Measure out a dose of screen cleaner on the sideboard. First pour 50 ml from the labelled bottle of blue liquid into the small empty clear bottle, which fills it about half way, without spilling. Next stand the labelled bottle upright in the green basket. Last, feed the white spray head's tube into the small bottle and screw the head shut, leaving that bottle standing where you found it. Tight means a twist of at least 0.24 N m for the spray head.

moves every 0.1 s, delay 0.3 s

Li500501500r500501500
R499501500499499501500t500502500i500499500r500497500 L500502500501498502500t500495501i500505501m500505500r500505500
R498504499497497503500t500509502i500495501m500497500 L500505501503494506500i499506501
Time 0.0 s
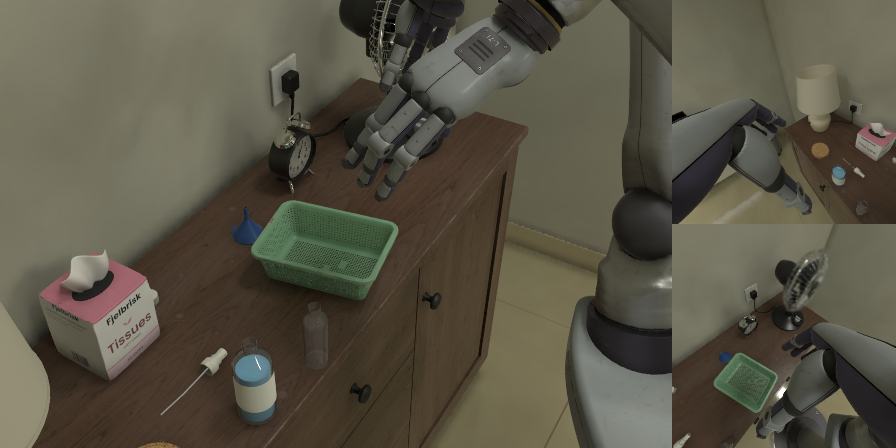C539 R515636500461590479522531593105t516488636i528615637m505616638r482616634 L513612419466592518570511571106t517512636i528385637m505384638r482384634

R496507498495496505500t500502501i500498501 L501512504505491511500i499506501m500505500r500505500
R494509498493495507500 L501522507505488515500t500495500i500504500m500505500r500505500
R492511497491493508500 L501530509505487516500t500495501i500501500m500501500
R491513496490492509500 L501532510505489516500t500483502i500507501m500504500
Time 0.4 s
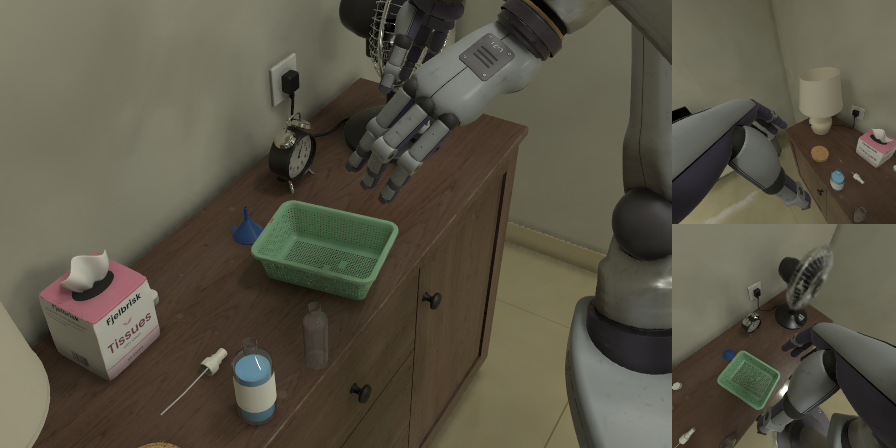C539 R514638500459588476518534592104t517493637i528612638m505614638r483613634 L513613419460590519564513575102t517508637i528390638m505389638r483388634

R490514496490493510500 L500536511504491516500t500496501i500502500m500502500
R490514496490493510500 L500541513503492516500t500488501i500507501m500505500
R490514496490493510500 L500546515502494516500t500508498i500496499m500501500
R491514495490493510500 L500548515502496515500i500497499
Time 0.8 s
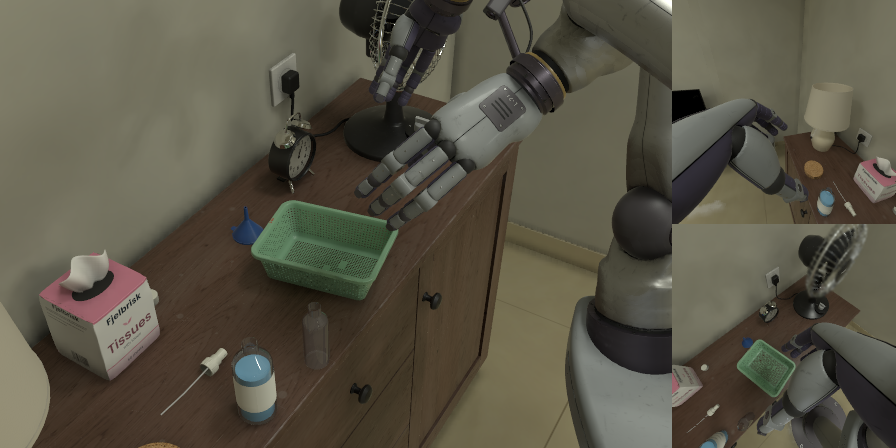C539 R510642497452578460504548588105t516490636i528613638m505613638r483613634 L512626423437576516546521586087t517497638i527396639m506392638r483393634

R491514495491493510500 L499549515502499513500m500498500
R490514495491494510500 L499550515501501512500m500499500
R489514495491494510500 L499551515502502511500
R489515495491493511500 L498552516503503509500
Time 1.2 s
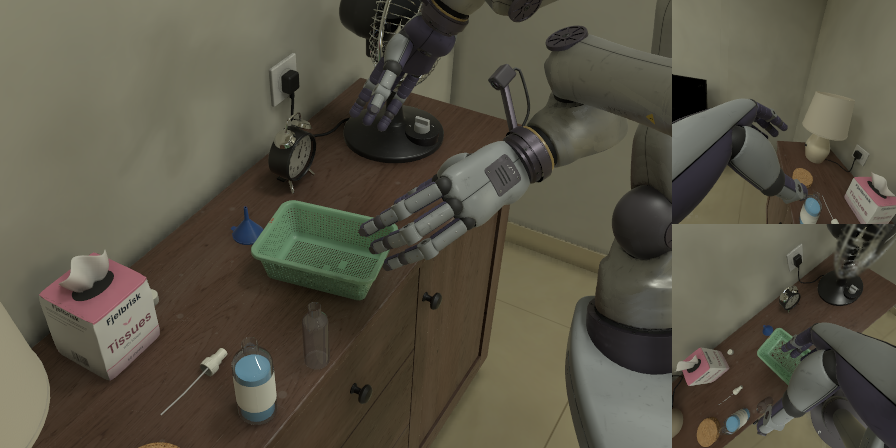C539 R506648495447563443486560579105t516490636i528612638m506613638r483613634 L511646429420558512534528590090t517501637i528394638m506394638r483393634

R489516495491494511500 L497552515504504508500
R490514495492495509500 L497551515505505507500
R491512495494496508500 L496551514507506506500
R493510496496498507500 L495550514509506505500
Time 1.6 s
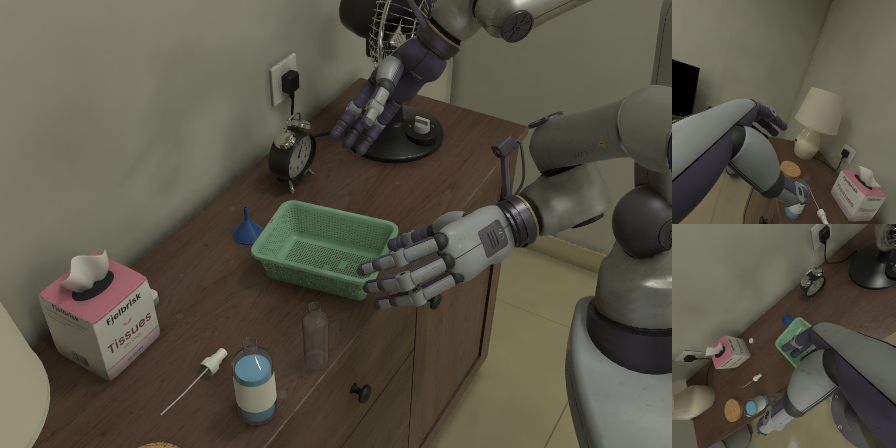C539 R501653492445546430469566568105t516490636i528612638m505613638r483613634 L510668435412545517533531589093t517503637i528394638m505393638r483393634

R496506498498499505500 L494547513510505504500
L494544512511504503500
L493543511513504503500
R500500500 L491543511515504503500
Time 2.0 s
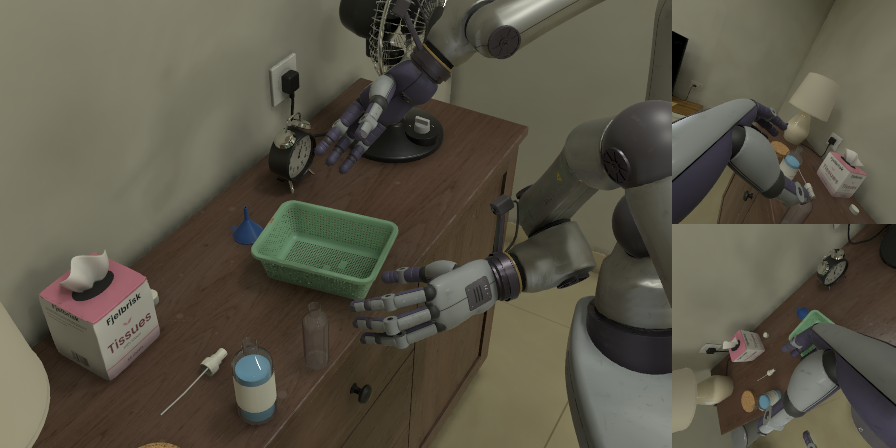C539 R498658489444533424458567561105t516490636i528612638m505613638r483613634 L508690442410534529538524589093t517503637i528394638m506393638r483393634

L491537509514503502500
L493527506512502502500
L495515503508501501500
L497506501
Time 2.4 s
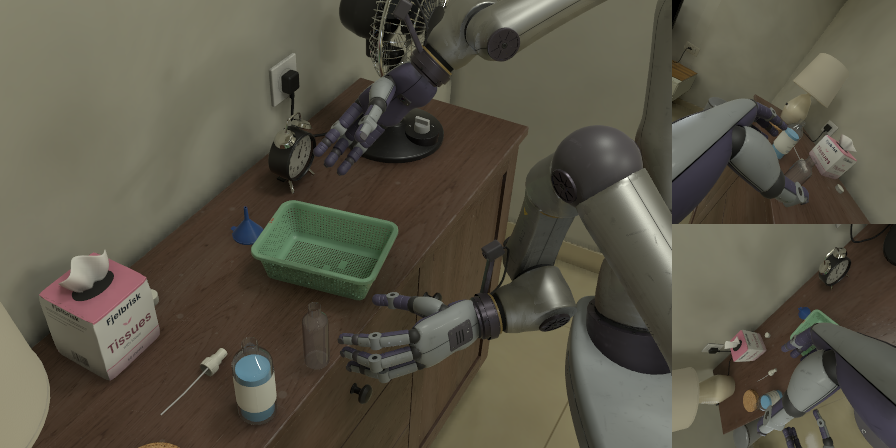C539 R497658489443533424457567561105t516490636i528612638m506613638r483613634 L505708447411522539542508590093t517503637i528394638m506393638r483393634

hold
hold
hold
R499501499500500501500
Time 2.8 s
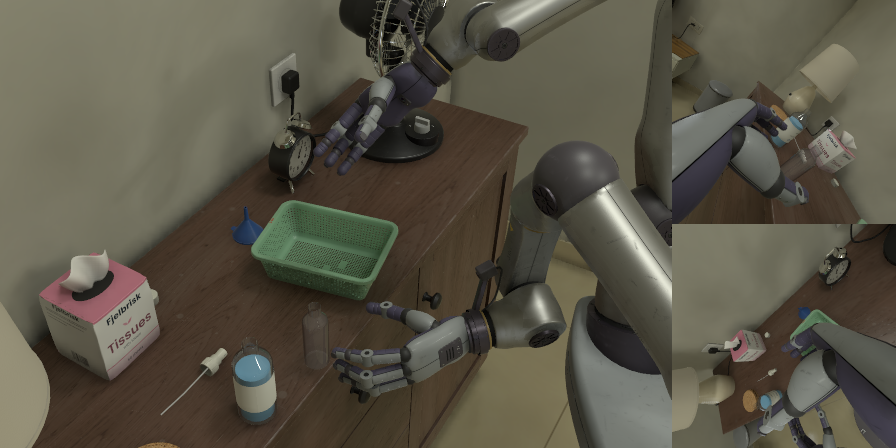C539 R497658489443533424457567561105t516490636i528612638m506613638r483613634 L503713448411517542543500590093t517503637i528394638m505393638r483393634

R496503495499499503500
R493507490498497506500
R490510486498497509500
R488512486499498512500
R488514490501500513500
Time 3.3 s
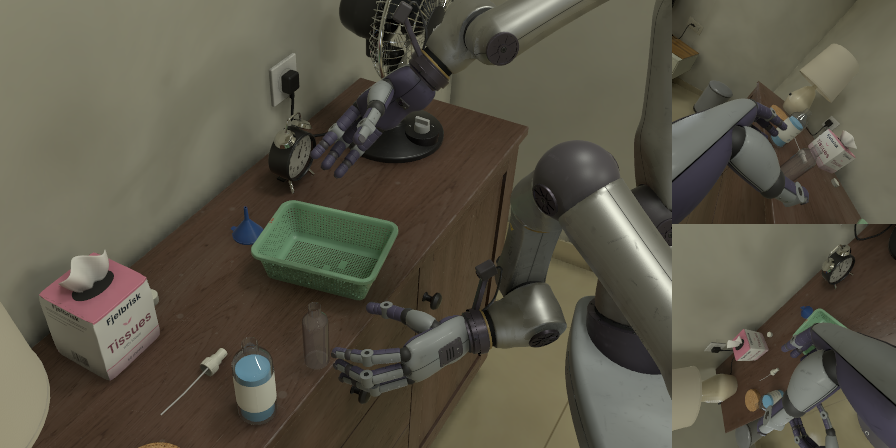C539 R496659488443530423454566560105t516490636i528612638m506613638r483613634 L503713448411517542543500590093t517503637i528394638m505393638r483393634

R490515497503502512500
R493514502504504510500
R495511504504505507500
R498507504502504504500
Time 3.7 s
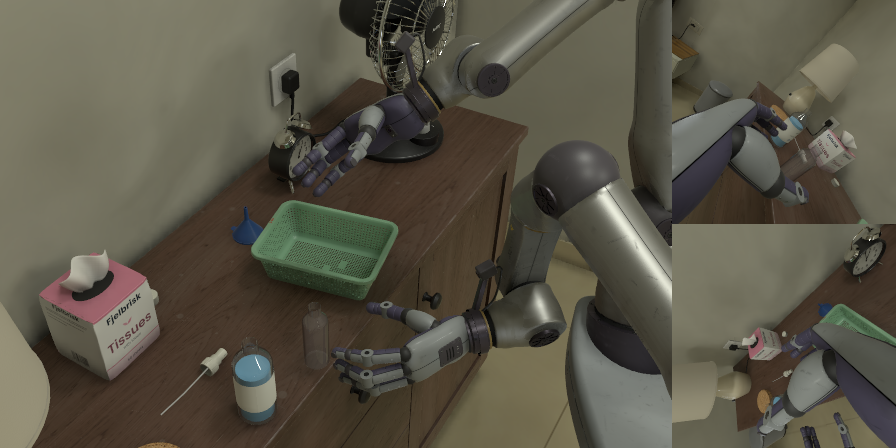C539 R491664483441520422442557558105t516490636i528612638m505613638r483613634 L503713448411517542543500590093t517503637i528394638m505393638r483393634

R499503502
hold
hold
hold
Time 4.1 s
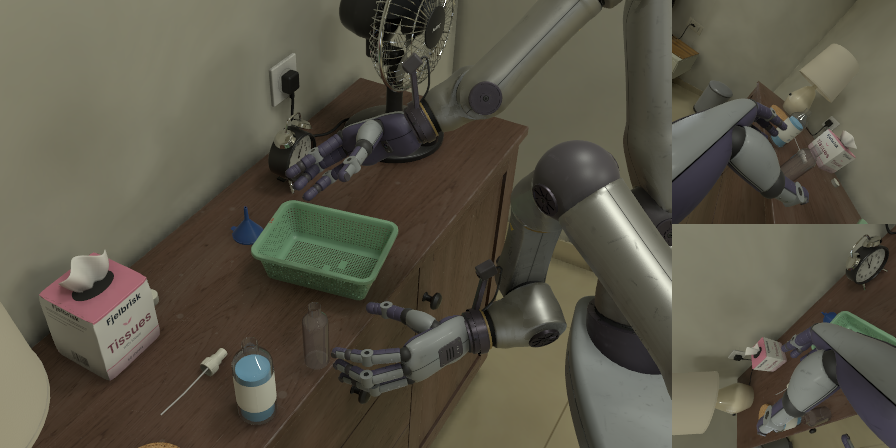C539 R489667484434517426441548564105t516490636i528612638m505613638r483613634 L503713448411517542543500590093t517503637i528394638m505393638r483393634

L494505502t500493500i499506500m500506500r501506500
L487509504t500487500i499512500m500511500r501511500
L481510506i499512500m500512500r501512500
L478510507t500495500i500502500m500501500r501507500
L479509507t500485500i499508500m500504500r500505500
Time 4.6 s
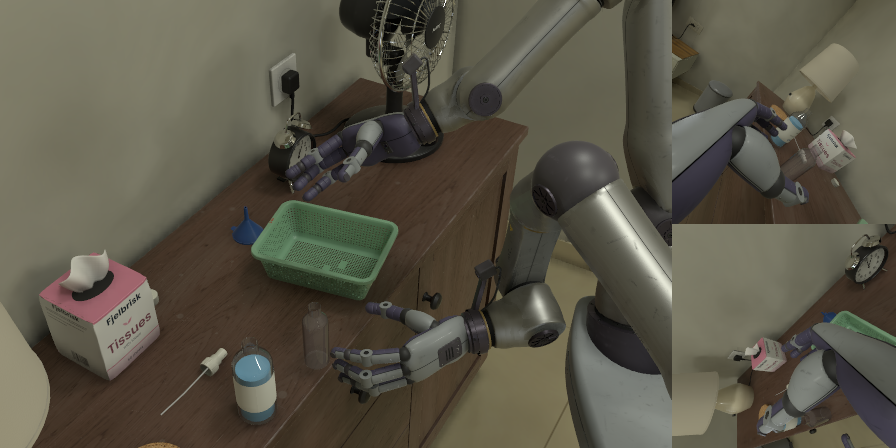C539 R489668484434517426441549564105t516490636i528612638m505613638r483613634 L502714448411517542543500590091t517502637i527395638m505394638r483394634

L481509506t500499500i500501500m500501500
L484506506t500489500i499508500m500506500
L487504505t500505500i500499500m500502500
L493501503
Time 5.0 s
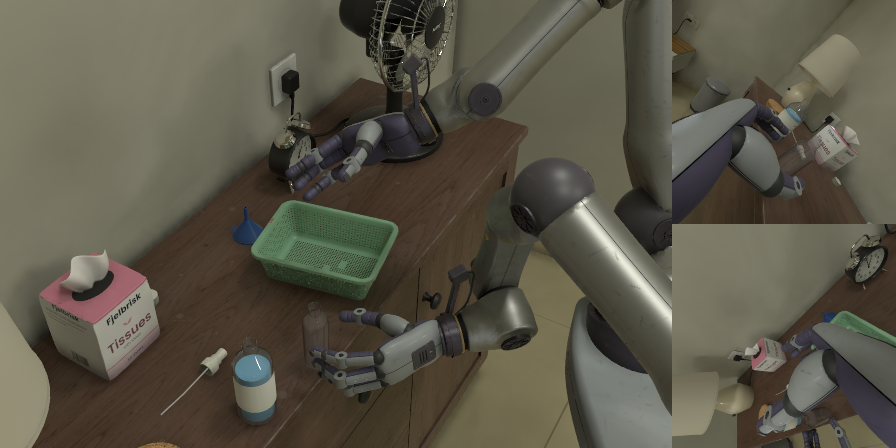C539 R489668484434517426441549564105t516490636i528612638m505613638r483613634 L493718451411517542543500590070t517490637i527404638m506403638r484405634

L498500501i500498500
hold
hold
Lt500497500i500503500m500503500r500503500
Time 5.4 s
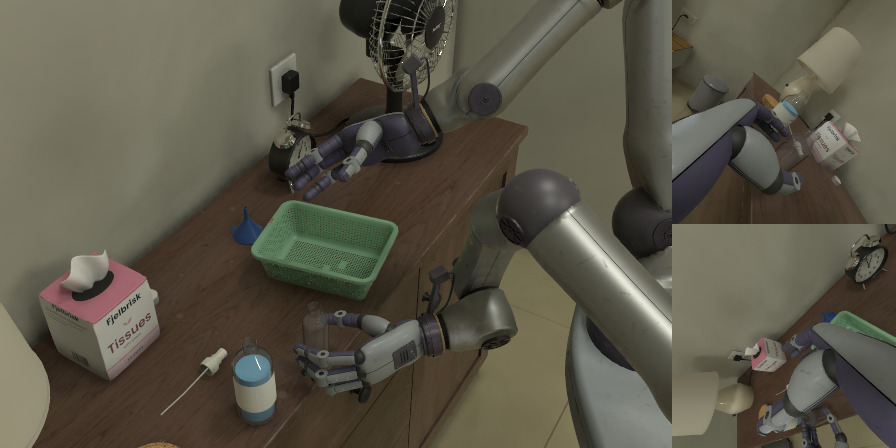C539 R489668484434517426441549564105t516490636i528612638m506613638r483613634 L487720453411517542543500590063t517487637i526408638m506407638r484407634

Lt500495500i500505500m500505500r500505500
Lt500495500m500505500
Lt500495500i500505500m500505500r500505500
Lt500496500i500505500m500505500r500505500
Lt500496500i500505500m500505500r500505500
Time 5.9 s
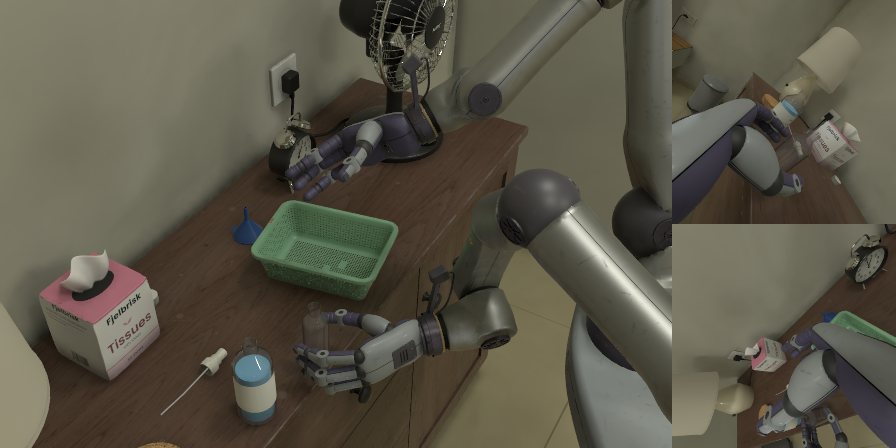C539 R489668484435517426441549564105t516490636i528612638m505613638r483613634 L487720453411517542543500590061t517487637i526410638m506409638r485409634

Lt500496500i500505500m500505500r500505500
Lt500496500i500505500m500505500r500505500
Lt500496500i499505500m500505500r500505500
Lt500496500i499505500m500505500r500505500
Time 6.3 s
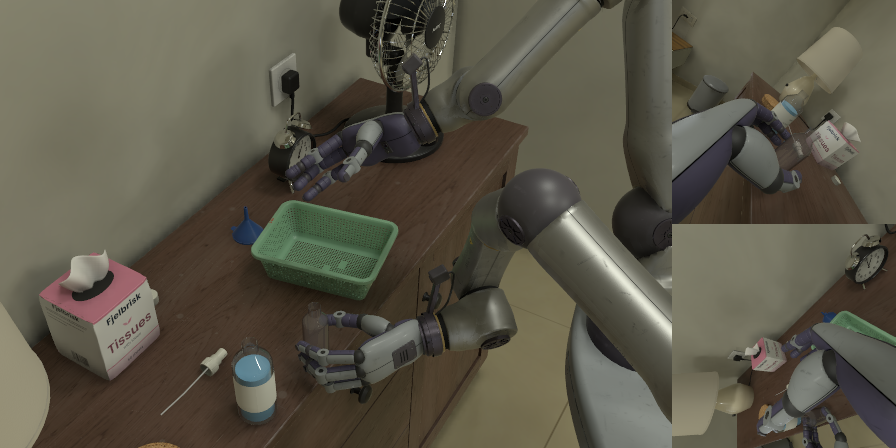C539 R489668484435517426441549564105t516490636i528612638m505613638r483613634 L487720453411517542543500590050t517482637i525416638m506416638r485415634

Lt500496500i499505500m500505500r500505500
Lt500496500i499506500m500505500r500505500
Lt499500500i499506500m500505500r500505500
Lt500494499i500503499m500502499r501506500
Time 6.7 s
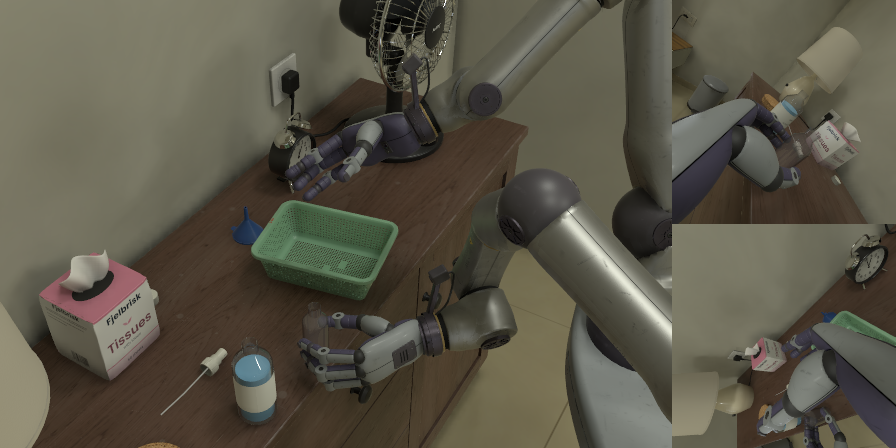C539 R489668484435517426441549564105t516490636i528612638m506613638r483613634 L487720453411517542543500590039t517478637i525422638m505422638r486421634

Lt501483496i499508497m500504498
Lt502471492i499512496m500506497r500504499
Lt502470491i499515495m500507497r500505498
Lt502471491i499516495m500508497r500506498
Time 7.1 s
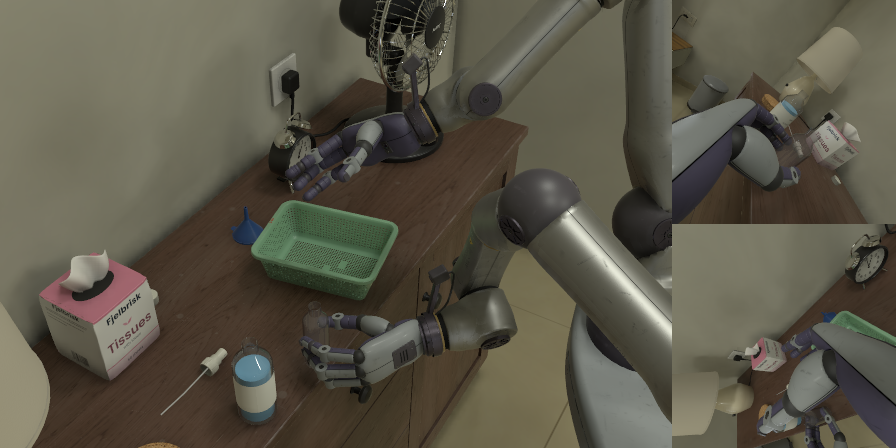C539 R489668484435517426441549564105t516490636i528612638m505613638r483613634 L487720453411517542543500590035t517478637i524427638m506426638r486427634

hold
Lr500505498
hold
L500499500
